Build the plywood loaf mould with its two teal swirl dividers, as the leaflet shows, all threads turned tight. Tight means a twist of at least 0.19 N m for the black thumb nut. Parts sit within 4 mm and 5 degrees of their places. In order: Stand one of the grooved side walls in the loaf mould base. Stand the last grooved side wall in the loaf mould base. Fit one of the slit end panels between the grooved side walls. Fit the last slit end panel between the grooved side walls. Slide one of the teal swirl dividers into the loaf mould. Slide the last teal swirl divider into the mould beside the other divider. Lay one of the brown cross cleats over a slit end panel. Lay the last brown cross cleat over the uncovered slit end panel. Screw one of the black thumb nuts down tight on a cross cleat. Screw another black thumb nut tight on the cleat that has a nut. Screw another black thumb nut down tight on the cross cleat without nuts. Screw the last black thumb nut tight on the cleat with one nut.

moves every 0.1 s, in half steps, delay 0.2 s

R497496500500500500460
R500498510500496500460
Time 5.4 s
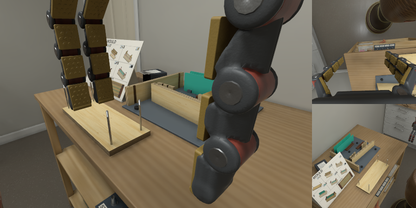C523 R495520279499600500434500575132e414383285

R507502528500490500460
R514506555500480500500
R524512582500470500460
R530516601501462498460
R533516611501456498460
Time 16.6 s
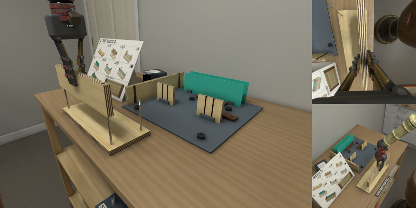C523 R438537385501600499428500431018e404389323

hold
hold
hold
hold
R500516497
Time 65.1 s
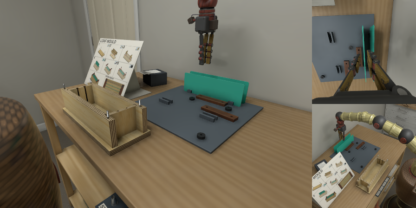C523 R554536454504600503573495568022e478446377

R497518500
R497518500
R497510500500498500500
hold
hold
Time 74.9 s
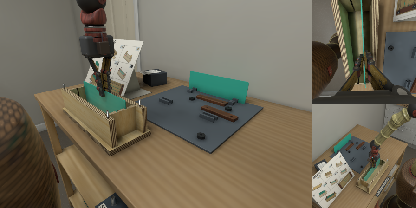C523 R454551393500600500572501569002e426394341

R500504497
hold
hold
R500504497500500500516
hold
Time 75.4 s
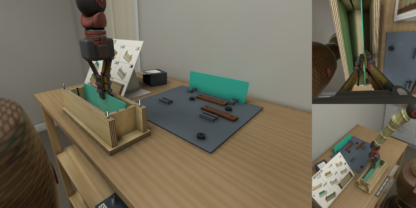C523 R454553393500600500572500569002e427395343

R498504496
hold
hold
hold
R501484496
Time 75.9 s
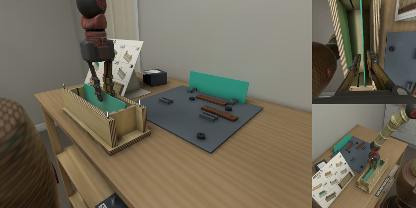C523 R454554393500600500572500569022e427396343

R501464496
R503446500
R506436502
R522444511
R545464526501500498500
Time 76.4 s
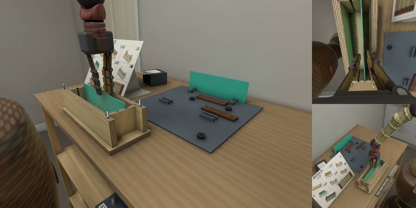C523 R455546393500600500572500569022e425393339

R571486542
R590496556501500498500
R602496564504500498500
R604496564505500496500
R604496561505500494500
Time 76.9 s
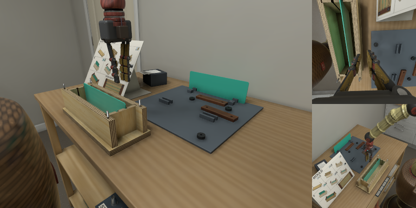C523 R471540404501600501572499569022e430393341

R604494561505500494500
R604494564505500494500
R603496566
R604498564504500495500
R606496565506500495500
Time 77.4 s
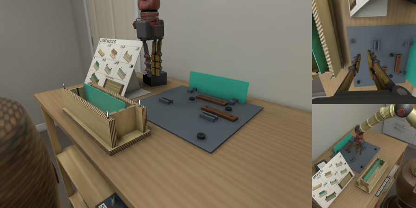C523 R499540421504600504572495569022e444402353

R604494564506500495500
R603494563505500494500
R603496566505500494500
R603496566505500494500
R603496566506500495500
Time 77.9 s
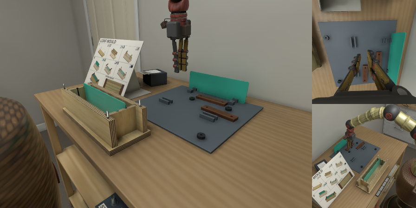C523 R527540439506600507572491569022e460416364

R604494564506500495500
R598494559
R584496551504500495500
R562498541504500495500
R541496525504500495500
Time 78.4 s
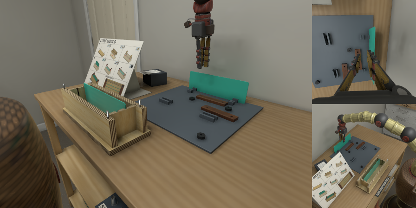C523 R555541456509599509572487568022e475440375

R524494515
R514492505
R506496499
hold
hold
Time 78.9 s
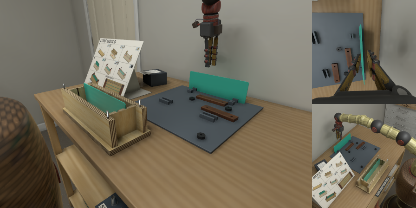C523 R564540462511599510572485568022e482457380

R496496495
hold
R504500488
R515510476499500502500
R527524463498500503500
R532540456498500503500
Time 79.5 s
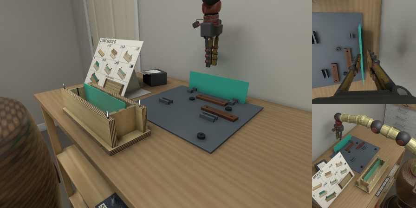C523 R565541462511599511572485568022e482458380

R531548458
R523548462
R513536472500500500500
R505524479
R501512486
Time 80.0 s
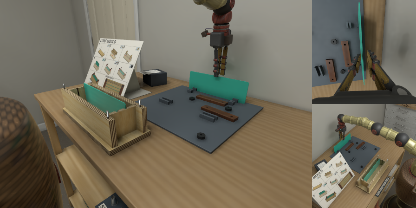C523 R573552453509599509572487568022e488469377

R498502489
R494496491
hold
hold
hold
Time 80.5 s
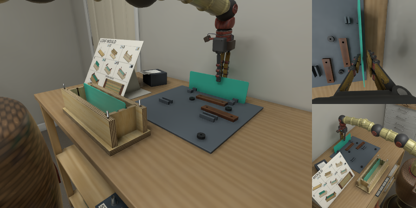C523 R575556452509599509572488568022e489473376

R493496492500500500478
hold
hold
hold
R491494489
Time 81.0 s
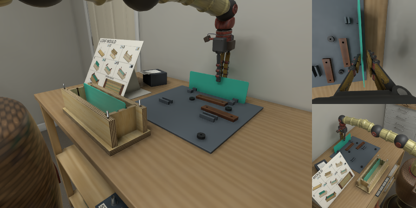C523 R575556452508599508572488568022e490475376

hold
hold
hold
hold
hold
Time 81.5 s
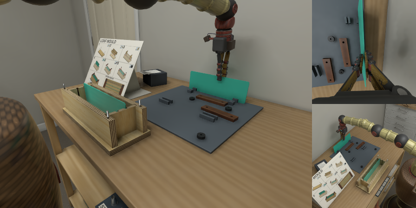C523 R575556451508599508572488568005e489474376

hold
hold
R496474495
R495450494
R493422492
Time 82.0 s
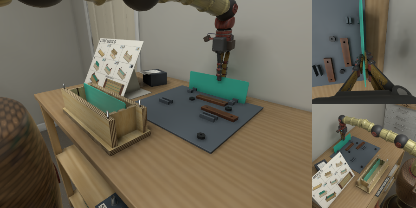C523 R574556451508599507572489569004e490475376

R489414487
R476432472
R465460460
R459476455
R450480446499500502500
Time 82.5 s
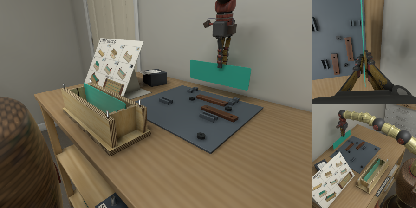C523 R572540448509599509572488568002e487457374

R437484437498500503500
R426482428
R414478422498500503500
R404476417496500505500
R397476420
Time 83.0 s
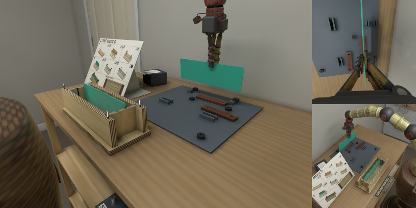C523 R556536433508599508572488568002e476429364

R397476424496500505500
R393478429
R391478432495500504500
R387478437495500504500
R385476440495500506500
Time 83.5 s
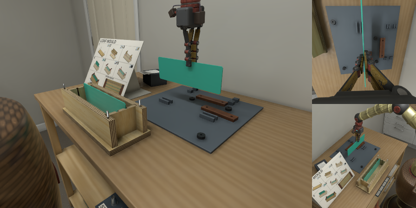C523 R529531414507600507572491568002e459406350

R383476447
R382476451496500505500
R380478457496500505500
R378478460
R376478466496500505500
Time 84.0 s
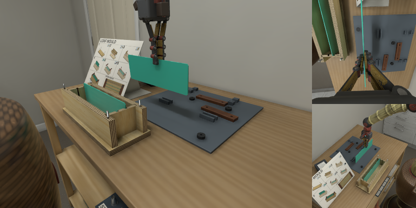C523 R498525400505600504572494569002e439392337

R375480471
R375486475498500506500
R378494480498500506500
R391500487
R410502491496500505500
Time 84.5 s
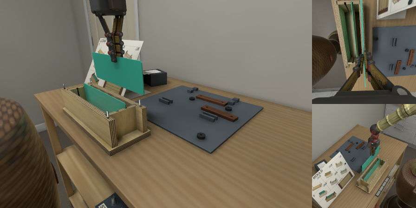C523 R465521392503600502573497569002e420385324

R436500496
R460500498
R478498499
R487496498
hold
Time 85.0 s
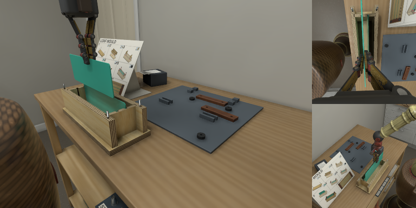C523 R446523391501600500573499569002e413383319

hold
hold
R510512490502500501500
R519526481
R520528480
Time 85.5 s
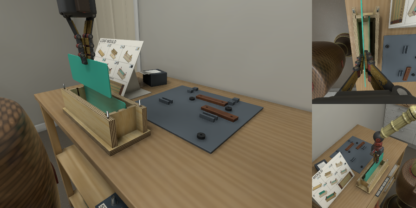C523 R445523391500600500573500569002e413383319

R516518485500500500500
R507512490
R501512496
R500512497
R500514497
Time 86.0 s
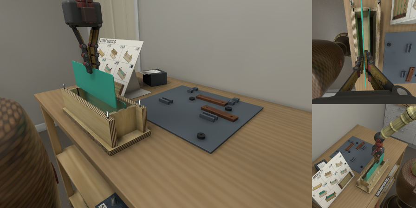C523 R449529388499600500573500569002e415384322

R500514497
R500512497
hold
hold
R500496497
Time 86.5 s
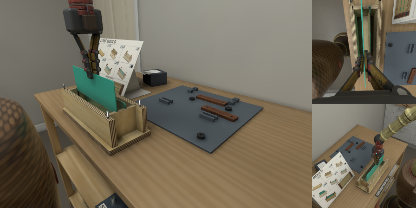C523 R449534388500600500573500569002e417386325

hold
R500500497
R500516497
R500536497
R500556497
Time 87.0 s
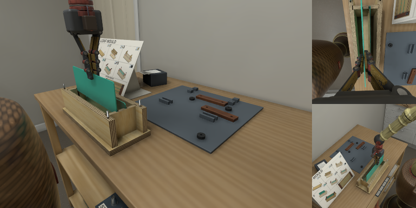C523 R449534388500600500573500569002e417386325

R500564497
R500556497
R500540497
R498526496
R500518497
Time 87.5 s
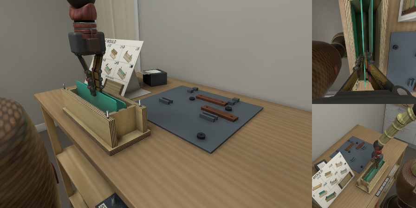C523 R449549388499600500573501569002e422391335

R500510497
hold
hold
R500504497500500500516
hold
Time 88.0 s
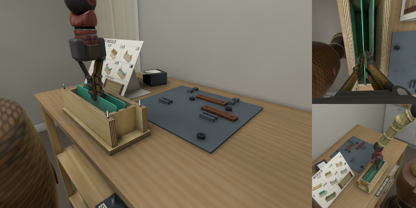C523 R449552388500600500573500569002e424393338

hold
hold
hold
hold
R499484494
R501462496
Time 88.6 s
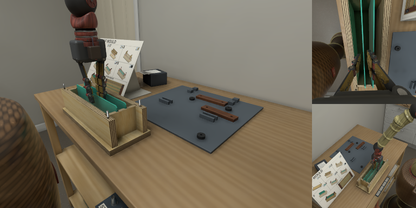C523 R449553388500600500573500569022e424394339

R504444498
R512438501
R530454510
R559480524
R589504538
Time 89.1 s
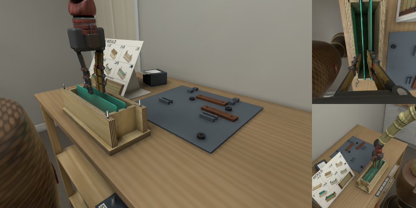C523 R450544388500600501573500569022e421390332

R607514546
R617518551500498500500
R618518549
R617520546
R616518548
